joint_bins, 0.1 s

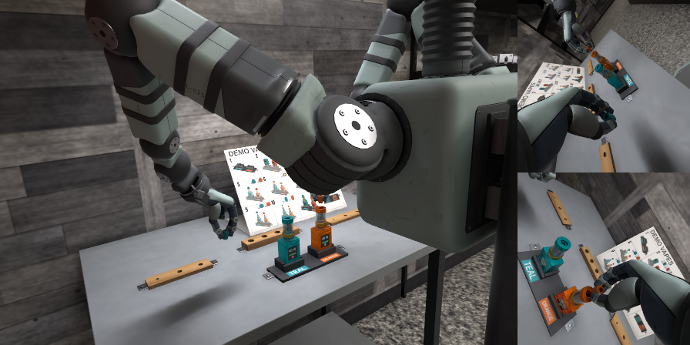R joints 150 -2 30 139 16 24 5, 395 -59 170, 0 0 -100, 94 33 0, 8, tips 13 29 104, 20 50 105, 5 49 105, -9 36 47. L joints 146 40 0 120 -5 -26 -98, 403 224 149, -1 -1 -100, -23 97 0, 8, tips 13 -30 104, 21 -50 105, 6 -50 104, -8 -36 47. Torso joints 807. Base. Camera -230 507 451, 83 -50 -24, -53 -84 -7

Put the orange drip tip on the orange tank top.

128 128 128 128 128 128 129 0 128 128 128 128 128 128 128 128 128 128 128 128 129 130 124 125 127 125 125 0 128 128 128 128 128 128 128 128 128 128 128 128 128 128 128 128
